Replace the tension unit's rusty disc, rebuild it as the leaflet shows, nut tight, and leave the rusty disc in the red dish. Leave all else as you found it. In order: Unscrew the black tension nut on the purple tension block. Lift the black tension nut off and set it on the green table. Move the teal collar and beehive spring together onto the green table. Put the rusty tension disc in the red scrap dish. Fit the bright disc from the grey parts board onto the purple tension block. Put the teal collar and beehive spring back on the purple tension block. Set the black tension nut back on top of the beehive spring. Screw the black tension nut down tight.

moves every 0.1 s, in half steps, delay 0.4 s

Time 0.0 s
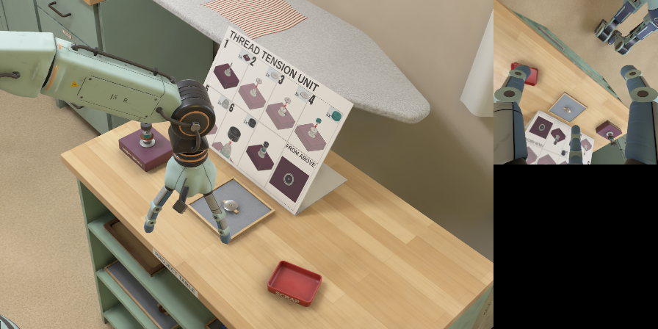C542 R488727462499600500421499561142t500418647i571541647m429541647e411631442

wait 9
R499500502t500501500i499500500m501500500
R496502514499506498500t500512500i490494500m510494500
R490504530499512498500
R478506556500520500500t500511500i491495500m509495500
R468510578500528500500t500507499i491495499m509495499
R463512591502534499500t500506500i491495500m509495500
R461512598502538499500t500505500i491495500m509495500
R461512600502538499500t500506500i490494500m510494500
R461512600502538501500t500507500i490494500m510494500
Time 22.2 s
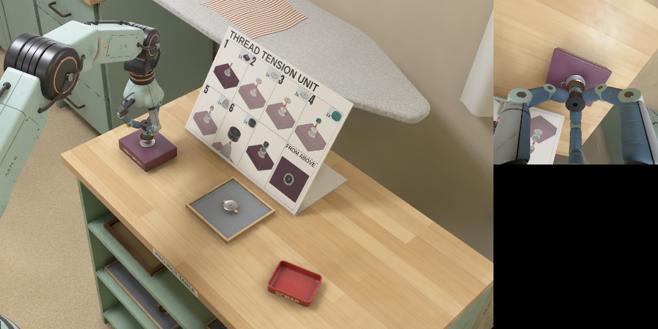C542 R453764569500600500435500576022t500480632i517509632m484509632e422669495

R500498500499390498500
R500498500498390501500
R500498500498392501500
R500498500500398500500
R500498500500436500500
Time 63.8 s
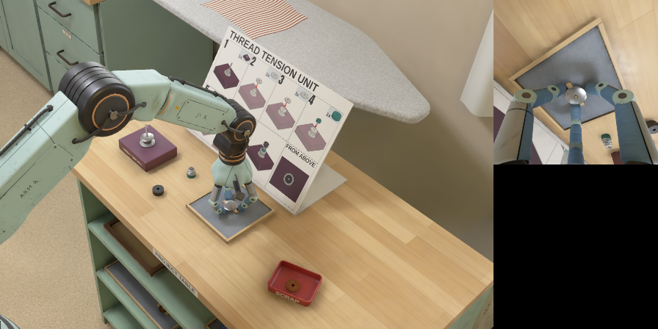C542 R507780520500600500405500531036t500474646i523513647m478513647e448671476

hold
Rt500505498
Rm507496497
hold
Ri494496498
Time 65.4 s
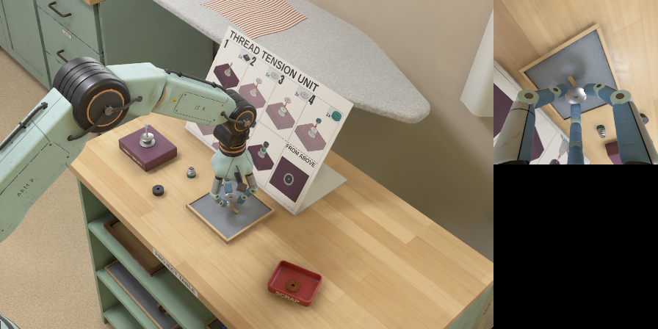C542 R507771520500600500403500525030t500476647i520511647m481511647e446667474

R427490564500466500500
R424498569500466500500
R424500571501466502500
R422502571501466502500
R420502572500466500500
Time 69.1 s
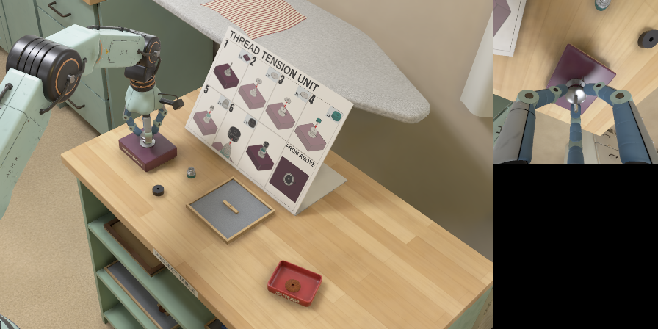C542 R453769569500600500426500432030t500477646i520511647m481511647e422670496

Rt500499500i499500500m501500500
R500500500500502500500t500498500i502501500m498501500
Rt500496500i504502500m496502500
R500490500t500491500i508504500m491505500
R500474500t500492500i507504500m492505500
R500448500t500495500i504503500m495503500
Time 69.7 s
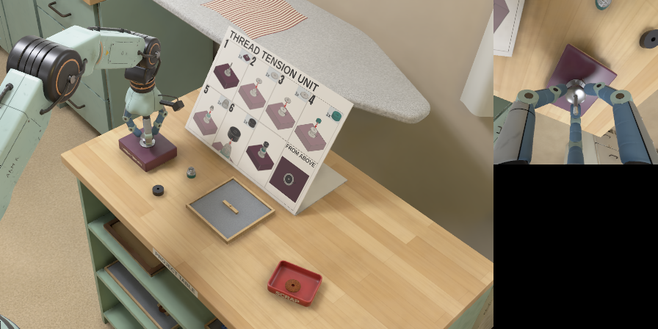C542 R453769569500600500426500432031t500476647i521511647m480511647e422671496

R502430499500498500500t500505500i496499500m504498500
R514430490t500505499i493497498m507496498
R530444479500502500500t500504500i495498500m505498500
R552468465498506501500t500502499i496498499m504498499
R571494451498508501500t500505499i494496498m506497498
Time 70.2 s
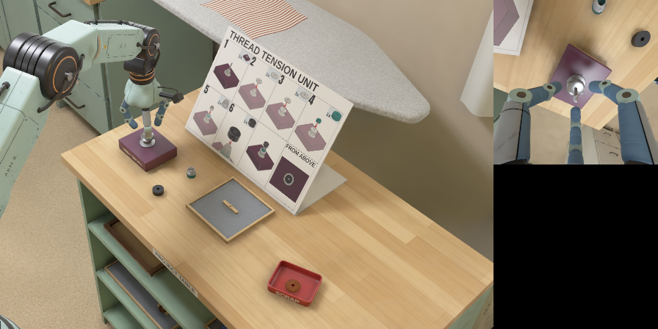C542 R453763569500600500426500433049t500467647i528515647m472516647e422668494

R582506446500508500500t500501500i499499500m502499500
R582514446500508500500t500504499i495497498m505497498
R573534450500510500500t500499501i503502501m497502501
R562556460499510498500i503502501
R540570472499510498500
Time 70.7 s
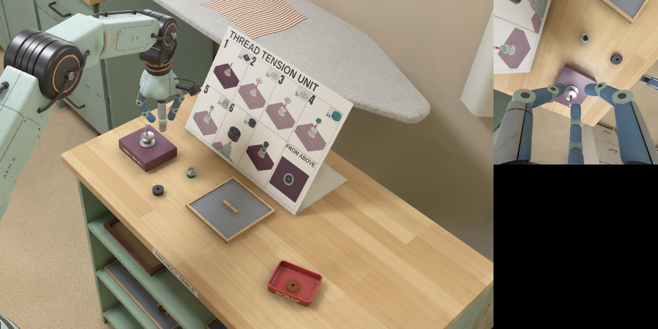C542 R466752560500600500424500436032t500475646i520512645m480512645e425663489

R519574486500508500500m498501501
R505558496500506500500
R500536500
R500516500
R500504500
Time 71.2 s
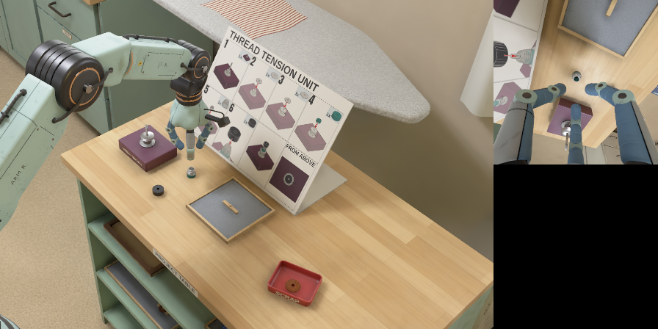C542 R482765550500600500418500443035t500474647i522513646m478513646e434666486

hold
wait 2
R500514500
R499530498
R500538500
R500536500
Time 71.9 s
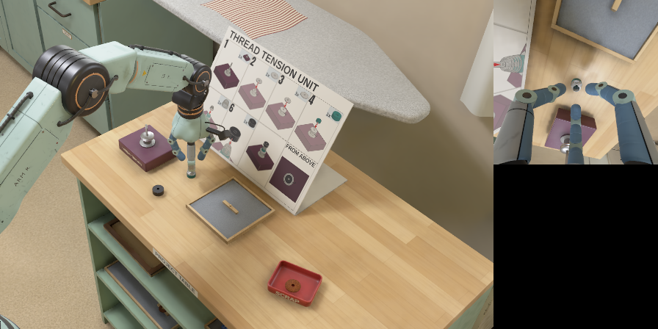C542 R482772549500600500417500444036t500474647i522513646m478513647e436670487

R500530500
R500520500
hold
hold
R500500500t500505500i496498500m504497500
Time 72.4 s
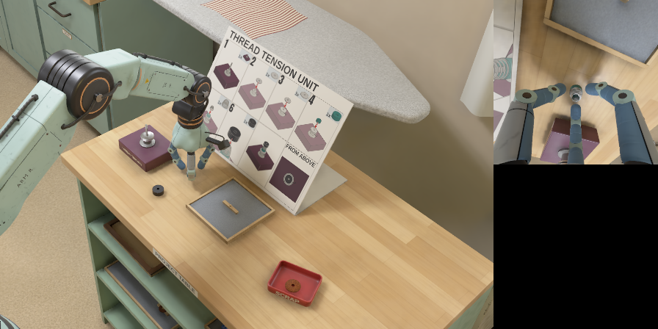C542 R482780549500600500417500444036t500474647i522513646m478513647e437673489

hold
Rt500505500i496498500m504497500
Rt500505500i496498500m505498500
Rt500505500i496498500m505498500
Rt500505500i496497500m505498500
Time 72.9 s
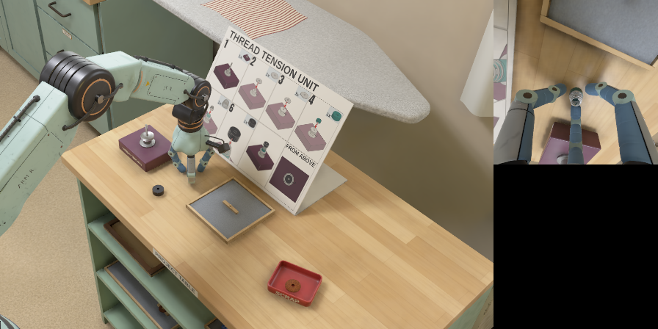C542 R482782549500600500417500444032t500476647i521512646m479512647e437675490

Rt500505500i496497500m505497500
Rt500501500i499499500m501499500
Rt500504498i495497497m505497497
Rt500505497i493496496m507495496
hold
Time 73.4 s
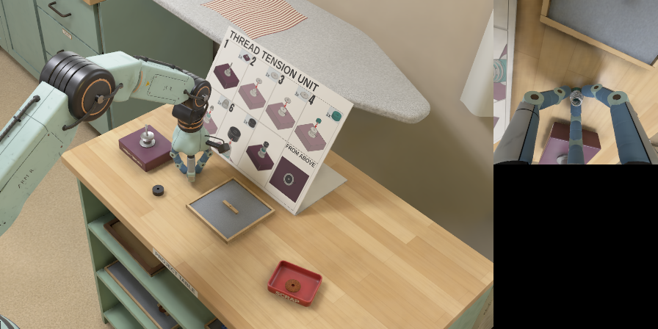C542 R482782549500600500417500444020t500483647i516510647m484509647e437675490

hold
R500490500i494497497
R500478500
R500456500500498500500
R500434500500494500500
R497414503500492500500
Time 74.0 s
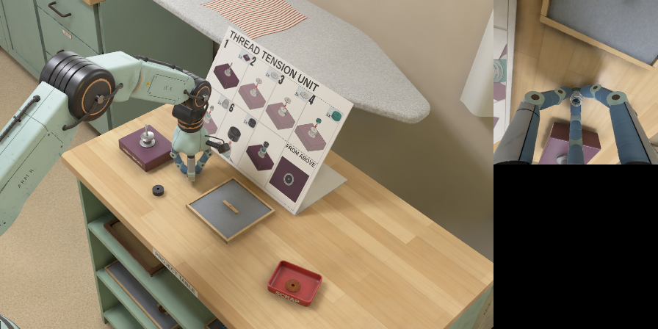C542 R482782549500600500417500444017t500484646i515509646m485508647e437675490

R488402508500490500500
R463416525500488500500
R437440542498488501500
R420472556498488501500
R415494559500490500500
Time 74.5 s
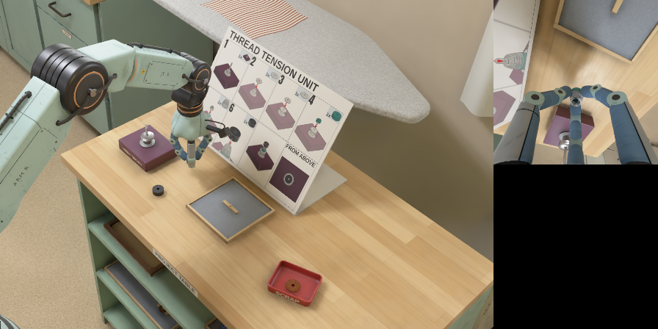C542 R482767549500600500419500441017t500484646i515509646m485508647e435668486

R418504556500492500500
R425504552500492500500m507497497
R448506535
R474510518501498502500
R490506507
